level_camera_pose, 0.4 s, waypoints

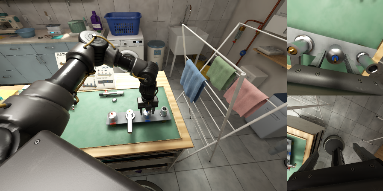R 394 323 57, 0 100 0, 64 0 -77, 110. L 22 564 399, 0 100 0, 99 0 11, 60. Base. Camera 648, 0 72 69, 100 0 0
R598581264500600500564500423110 L505641350500600500599500511060 B500500500

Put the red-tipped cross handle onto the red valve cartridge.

L504627350
